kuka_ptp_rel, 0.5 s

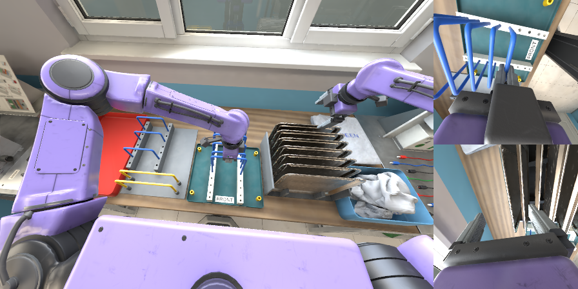R joints 149 57 27 102 -53 -72 -41, 553 -368 1114, 31 -1 -95, -95 1 -31, 94. L joints 114 13 65 109 -51 -77 18, 383 -20 1008, 0 0 -100, -100 1 0, 8. Torso joints 829. Base. Head 5 58. Camera 119 6 1530, 53 5 -85, 9 -100 0

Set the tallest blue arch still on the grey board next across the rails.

R: PTP_REL {A1 0.11, A2 0.07, A3 -0.03, A4 0.05, A5 0.01, A6 -0.07, A7 0.01}
L: PTP_REL {A1 -3.87, A2 -1.19, A3 -2.25, A4 -0.73, A5 -5.47, A6 3.03, A7 0.53}
L: GRIP(0.0)
